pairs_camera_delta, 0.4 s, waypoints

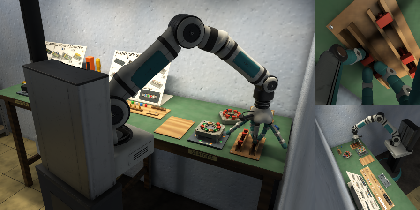R 424 142 1143, 0 92 40, 48 -35 81, 22, tips 0 -19 147, 113 -37 129, 11 16 147, -11 15 146, -113 -36 129. Base. Camera 644, 0 -92 -40

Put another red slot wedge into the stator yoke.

position x=-1 y=+4 z=+2 rotation rx=+0.4 ry=+0.0 rz=-0.1 grip=-4 thumb thumb_x=+0 thumb_y=+3 thumb_z=+0 index index_x=+0 index_y=+0 index_z=+0 middle middle_x=-1 middle_y=-3 middle_z=+0 ring ring_x=+2 ring_y=-2 ring_z=+0 little little_x=+0 little_y=+0 little_z=+0 | base forward=+0 left=+0 turn_left=+0.0
